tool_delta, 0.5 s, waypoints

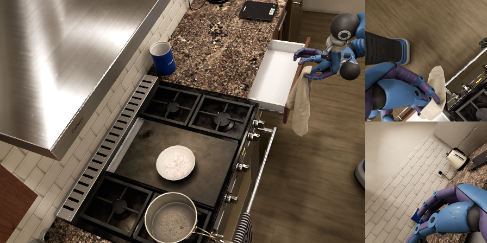R 346 1170 1174, -96 -20 -19, -19 0 98, 37, tips 15 15 144, 23 68 142, 6 68 142, -11 68 138. L 303 981 907, -67 68 29, -63 -73 27, 0, tips 12 -36 144, 23 -45 142, 5 -47 143, -11 -42 138. Camera 2310, -14 79 60, 99 17 0

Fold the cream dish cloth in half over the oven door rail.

R500499501500500500499t500500500i500500500m500500500r500499500 L500499499t505473495i496514493m500510495r500499500
